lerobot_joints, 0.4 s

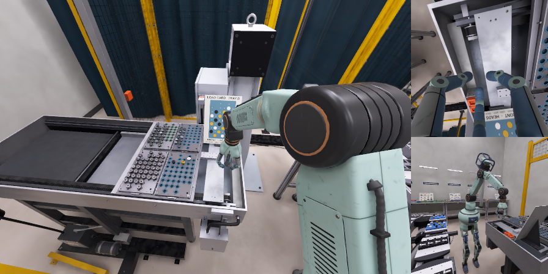R joints -13 27 97 -2 50 -31, 497 113 63, 0 0 -100, 71 70 0, 29, tips 0 -23 146, 20 11 147, -19 11 146. Torso joints 302. Base. Camera 54 211 626, 75 1 -66, 2 -100 0
{"j1.pos": -12.7, "j2.pos": 27.1, "j3.pos": 97.2, "j4.pos": -1.6, "j5.pos": 49.6, "j6.pos": -30.9, "grip.pos": 21, "thumb_x.pos": 0.0, "thumb_y.pos": -22.9, "thumb_z.pos": 146.3, "index_x.pos": 20.1, "index_y.pos": 11.1, "index_z.pos": 146.8, "middle_x.pos": -19.4, "middle_y.pos": 11.1, "middle_z.pos": 146.1, "t1.pos": 301.9, "forward.pos": 0.0, "left.pos": 0.0, "turn_left.pos": 0.0}

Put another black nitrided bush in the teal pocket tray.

{"j1.pos": -2.2, "j2.pos": 19.3, "j3.pos": 108.4, "j4.pos": -0.3, "j5.pos": 46.2, "j6.pos": -34.8, "grip.pos": 21, "thumb_x.pos": 0.0, "thumb_y.pos": -22.9, "thumb_z.pos": 146.3, "index_x.pos": 20.0, "index_y.pos": 11.0, "index_z.pos": 146.9, "middle_x.pos": -19.5, "middle_y.pos": 11.1, "middle_z.pos": 146.0, "t1.pos": 301.9, "forward.pos": 0.2, "left.pos": -0.1, "turn_left.pos": 0.0}
